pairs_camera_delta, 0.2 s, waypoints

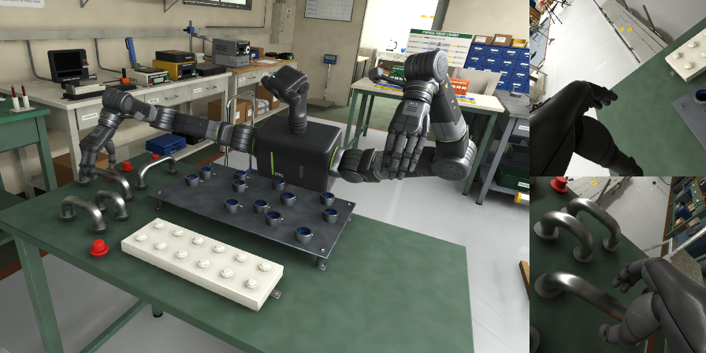R -505 -19 1075, -8 90 43, -41 36 -84, 56, tips 15 10 125, 24 82 126, 6 82 126, -10 40 66, -22 40 59. L 279 -31 766, -8 90 43, 44 -35 82, 96, tips 15 12 123, 21 -106 124, 4 -106 125, -13 -107 122, -28 -104 102. Base. Camera 1411, 8 -90 -43

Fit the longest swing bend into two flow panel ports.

R: position x=-1 y=+6 z=+4 rotation rx=-0.1 ry=+0.3 rz=+0.1 grip=-18 thumb thumb_x=+0 thumb_y=+10 thumb_z=+0 index index_x=+0 index_y=-12 index_z=+0 middle middle_x=+0 middle_y=-13 middle_z=+0 ring ring_x=+0 ring_y=+0 ring_z=+0 little little_x=+0 little_y=+0 little_z=-1 | L: position x=+0 y=+0 z=+0 | base forward=+0 left=+0 turn_left=+0.0
